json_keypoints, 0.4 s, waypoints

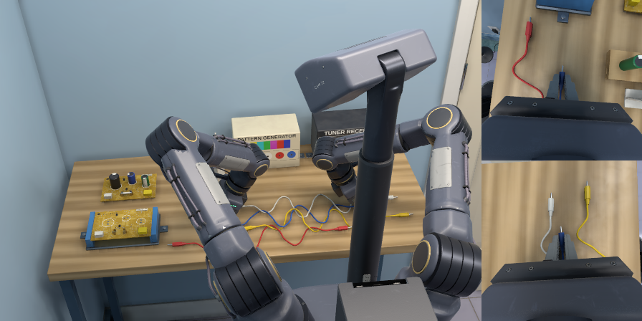R 506 -154 17, 4 -52 -85, -100 -7 0, 11. L 488 271 17, -2 52 -85, 100 2 0, 11. Base. Camera -735 232 1165, 79 -3 -61, -7 -100 -4
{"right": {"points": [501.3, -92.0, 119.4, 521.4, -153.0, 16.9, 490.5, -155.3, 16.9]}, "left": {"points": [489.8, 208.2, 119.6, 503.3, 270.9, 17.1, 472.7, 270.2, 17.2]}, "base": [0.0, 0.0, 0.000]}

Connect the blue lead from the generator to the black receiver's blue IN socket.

{"right": {"points": [494.1, -95.6, 159.8, 521.4, -152.6, 57.3, 502.2, -158.2, 57.3]}, "left": {"points": [496.0, 174.4, 160.8, 518.2, 233.3, 58.2, 498.5, 237.5, 58.3]}, "base": [-0.1, 0.0, 0.000]}
